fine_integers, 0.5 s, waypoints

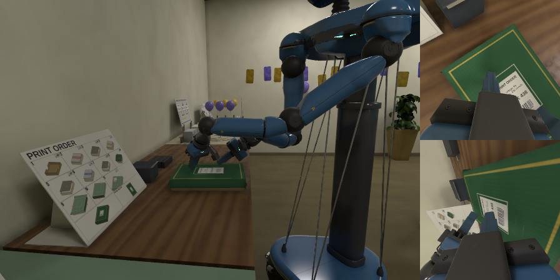R 519 -174 89, 73 -33 -59, -55 22 -80, 0. L 651 -186 85, 18 -50 -85, -94 -33 0, 0. Base. Camera 933 773 395, -36 -91 -19, -93 37 -4
51901,-17417,8874,-13522,20368,-10494,0,65057,-18585,8493,22364,-15899,6462,0,0,0,0

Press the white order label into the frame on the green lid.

54597,-20347,9501,-20270,17464,-8158,0,60116,-9509,9587,21554,-15357,7643,0,-68,24,1
